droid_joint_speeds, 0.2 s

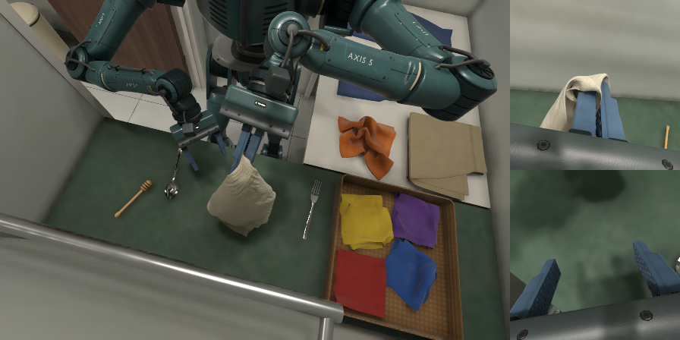R joints 43 40 -63 131 38 -78 37, 395 -54 926, 44 38 -82, 65 -76 0, 78. L joints 95 35 -79 125 42 -85 77, 506 57 1175, 86 -18 -47, -21 -98 0, 2. Torso joints 419. Base. Camera 638 89 1530, -36 -2 -93, -17 99 5

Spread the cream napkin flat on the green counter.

[0.00, 0.00, 0.00, 0.00, 0.00, 0.00, 0.00, 0.29, 0.00, 0.00, 0.00, 0.00, 0.00, 0.00, 0.00, 1.00, 0.000, 0.000, 0.000, 0.00]
